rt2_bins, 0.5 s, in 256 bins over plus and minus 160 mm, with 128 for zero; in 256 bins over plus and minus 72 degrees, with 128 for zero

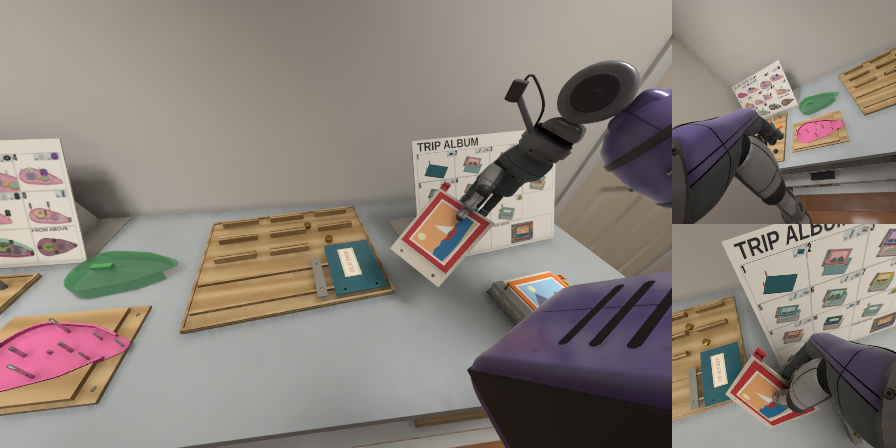R 365 -413 195, -3 71 -70, 50 -60 -63, 0, tips 16 39 125, 22 55 125, 4 53 125, -12 52 122. L 290 380 362, 0 0 -100, -100 0 0, 96, tips 15 12 123, 21 -106 124, 4 -106 125, -13 -107 122. Base. Head -29 39. Camera 177 -42 450, 68 -38 -63, -49 -87 0

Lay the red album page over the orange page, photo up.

0 48 44 131 157 146 101 255 128 128 128 128 128 128 128 128 128 128 128 128 128 128 128 128 128 128 0 128 128 128 128 128 128 128 128 128 128 128 128 128 128 128 128 128
